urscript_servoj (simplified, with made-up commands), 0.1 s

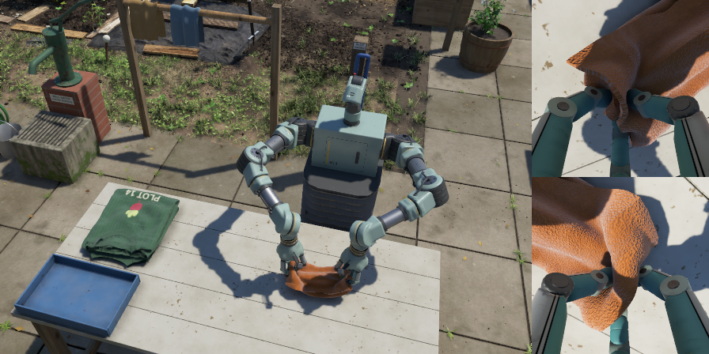R joints 108 19 -117 75 -89 82 -71, 596 -101 70, 3 10 -99, 9 -99 -10, 5, tips 0 -11 144, 8 5 144, -10 4 143. L joints 110 21 -119 82 -89 79 -55, 578 102 71, 5 -9 -99, 8 -99 10, 11, tips 0 13 145, 11 -7 145, -12 -7 146. Torso joints 248. Base. Camera 1659 89 1523, -71 -19 -68, -27 96 1
right: servoj([1.8785, 0.3348, -2.0378, 1.3009, -1.5511, 1.4370, -1.2342])
right: rq_move(246)
right: set_thumb([0.000, -0.011, 0.144])
right: set_index([0.008, 0.005, 0.144])
right: set_middle([-0.010, 0.004, 0.143])
left: servoj([1.9229, 0.3600, -2.0756, 1.4244, -1.5475, 1.3717, -0.9638])
left: rq_move(236)
left: set_thumb([0.000, 0.013, 0.145])
left: set_index([0.011, -0.007, 0.145])
left: set_middle([-0.012, -0.007, 0.146])
set_torso([0.248])
set_base([0.000, 0.000, 0.0000])

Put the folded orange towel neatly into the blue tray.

right: servoj([1.9126, 0.3272, -2.0377, 1.2928, -1.5582, 1.4539, -1.2219])
right: rq_move(201)
right: set_thumb([0.000, 0.015, 0.126])
right: set_index([-0.025, -0.015, 0.112])
right: set_middle([0.021, -0.013, 0.115])
left: servoj([1.9550, 0.3485, -2.0756, 1.4042, -1.5481, 1.4001, -1.0017])
left: rq_move(196)
left: set_thumb([0.000, -0.017, 0.125])
left: set_index([-0.024, 0.014, 0.112])
left: set_middle([0.025, 0.014, 0.112])
set_base([0.000, 0.000, -0.0001])
